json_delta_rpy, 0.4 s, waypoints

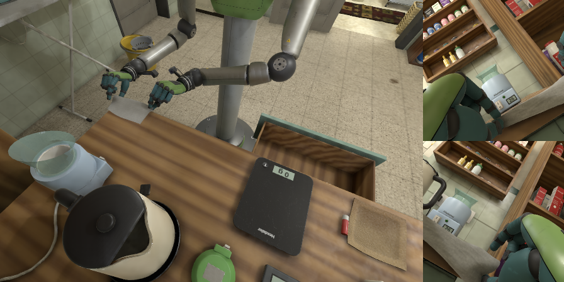R 528 -339 862, 91 12 -40, 40 2 92, 22, tips 15 22 124, 15 73 125, 6 44 74, -10 40 66, -21 39 59. L 514 -181 869, 82 -30 -48, -46 15 -88, 0, tips 16 -41 123, 16 -55 125, 7 -45 63, -10 -43 56, -22 -42 51. Camera 912 172 1388, -53 -16 -83, -33 94 2

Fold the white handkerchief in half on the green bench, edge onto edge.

{"right": {"position": {"x": 2.2, "y": 0.5, "z": 1.1}, "rotation": {"roll": -0.1, "pitch": 0.2, "yaw": -0.1}, "grip": 0.18, "thumb": {"thumb_x": 0.0, "thumb_y": 5.0, "thumb_z": 0.0}, "index": {"index_x": 0.0, "index_y": -4.0, "index_z": 0.0}, "middle": {"middle_x": 0.0, "middle_y": 0.0, "middle_z": 0.1}, "ring": {"ring_x": -0.1, "ring_y": -0.1, "ring_z": -0.2}, "little": {"little_x": 0.4, "little_y": 0.1, "little_z": -0.4}}, "left": {"position": {"x": -0.1, "y": 0.0, "z": 0.2}, "rotation": {"roll": 0.0, "pitch": 0.1, "yaw": -0.1}, "thumb": {"thumb_x": 0.0, "thumb_y": -6.4, "thumb_z": -2.2}, "index": {"index_x": 1.1, "index_y": 7.7, "index_z": -2.8}, "middle": {"middle_x": 0.0, "middle_y": -0.1, "middle_z": 0.0}, "ring": {"ring_x": -0.2, "ring_y": 0.5, "ring_z": 0.5}, "little": {"little_x": 0.5, "little_y": 0.3, "little_z": 0.1}}}
